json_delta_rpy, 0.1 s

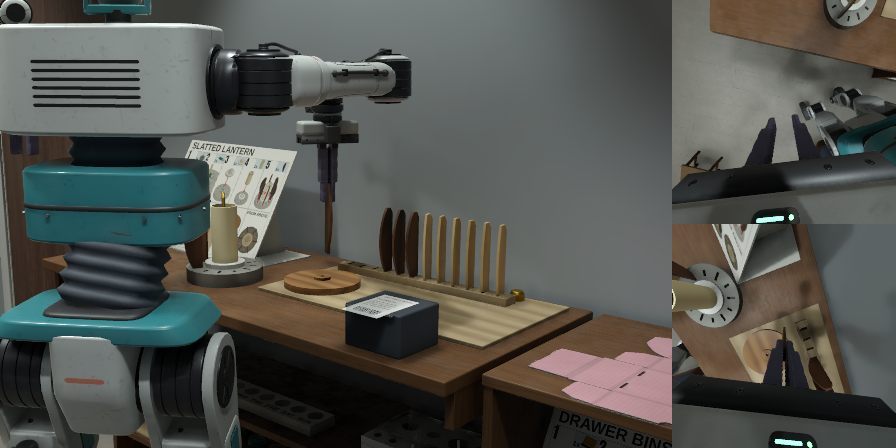R 567 -263 183, 0 0 -100, 44 -90 0, 5. L 300 299 308, 0 0 -100, -26 -97 0, 30. Base. Camera -1257 -539 482, 97 14 -19, 14 -99 0

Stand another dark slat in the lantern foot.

{"right": {"position": {"x": 0.9, "y": 13.2, "z": -0.4}, "rotation": {"roll": 0.0, "pitch": 0.0, "yaw": 10.6}, "grip": 0.00}}
